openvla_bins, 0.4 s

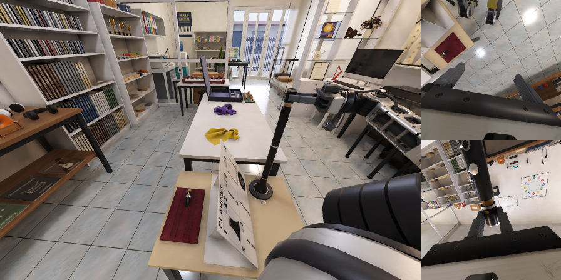R 276 -146 473, -94 -19 29, -35 53 -78, 29. L -314 79 107, 0 82 57, -80 34 -50, 110. Base. Camera 655, 0 -82 -57

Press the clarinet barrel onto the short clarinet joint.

128 134 132 128 128 128 43 128 128 128 128 128 128 255 128 128 128
